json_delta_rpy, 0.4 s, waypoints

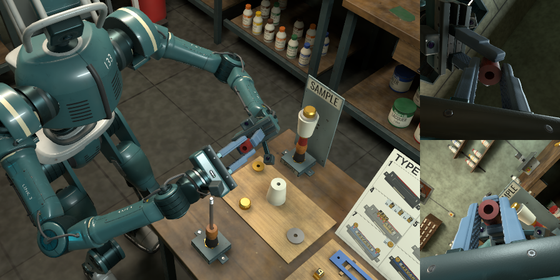R 563 71 359, 21 97 14, 79 -8 -61, 25. L 559 86 349, 29 -81 51, 55 58 61, 26. Base. Camera 930 -503 1168, -41 50 -76, 77 63 0

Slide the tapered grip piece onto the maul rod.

{"right": {"position": {"x": 0.1, "y": -0.9, "z": -0.3}, "rotation": {"roll": 0.0, "pitch": 0.0, "yaw": -0.1}, "grip": 0.00}, "left": {"position": {"x": 0.1, "y": 0.0, "z": 0.0}, "rotation": {"roll": 0.0, "pitch": 0.0, "yaw": 0.1}, "grip": 0.42}, "base": {"forward": 0.1, "left": -0.3, "turn_left": 0.0}}
